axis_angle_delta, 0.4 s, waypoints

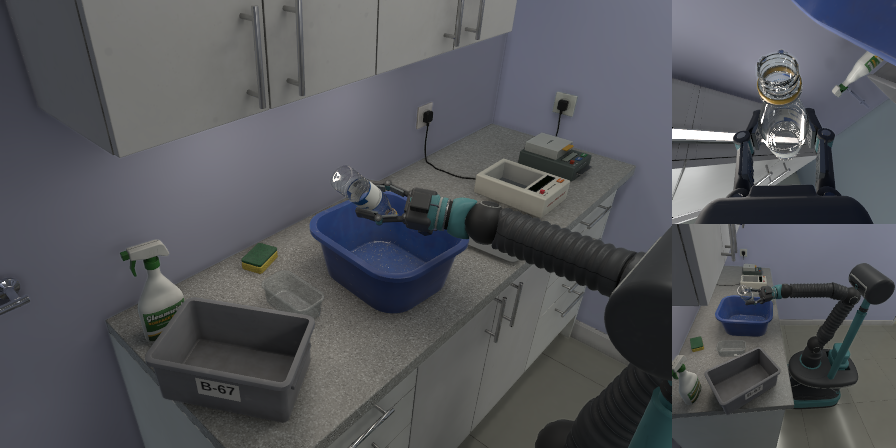R 531 89 242, 88 47 5, -34 71 -62, 49. Camera -82 766 760, 61 -59 -53, -70 -72 0

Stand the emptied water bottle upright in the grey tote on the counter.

position: 0.3 3.2 0.0; rotation: -0.97 -0.22 0.13 28.1; gripper: 4.5
